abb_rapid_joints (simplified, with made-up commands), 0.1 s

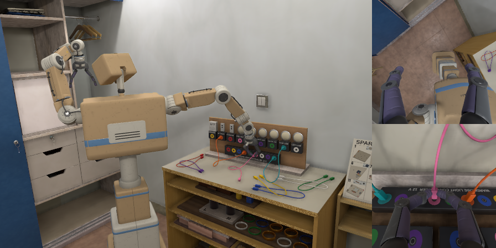R joints 47 111 -124 73 2 16 45, 15 -811 79, 20 -32 -93, 85 53 0, 6, tips 0 -11 144, 0 12 144. L joints 161 13 -148 66 80 115 14, 333 197 588, 15 -1 -99, 0 -100 0, 126, tips 0 75 146, 0 -74 147. Torso joints 587. Base. Camera -1587 129 741, 93 -28 -23, -30 -95 -5
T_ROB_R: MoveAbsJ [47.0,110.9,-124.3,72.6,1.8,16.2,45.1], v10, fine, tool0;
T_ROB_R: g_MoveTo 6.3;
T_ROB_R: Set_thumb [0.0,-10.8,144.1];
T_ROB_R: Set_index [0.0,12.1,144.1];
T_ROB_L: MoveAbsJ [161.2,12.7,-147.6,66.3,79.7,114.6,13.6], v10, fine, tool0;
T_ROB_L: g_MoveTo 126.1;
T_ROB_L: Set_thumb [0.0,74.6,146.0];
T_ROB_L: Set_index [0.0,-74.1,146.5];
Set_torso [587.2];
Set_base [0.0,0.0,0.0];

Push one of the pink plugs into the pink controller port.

T_ROB_R: MoveAbsJ [47.1,110.2,-124.1,71.2,1.5,17.0,45.4], v60, fine, tool0;
T_ROB_R: g_MoveTo 0.0;
T_ROB_R: Set_thumb [0.0,11.7,132.0];
T_ROB_R: Set_index [0.0,-19.9,124.8];
Set_base [0.0,0.1,0.0];
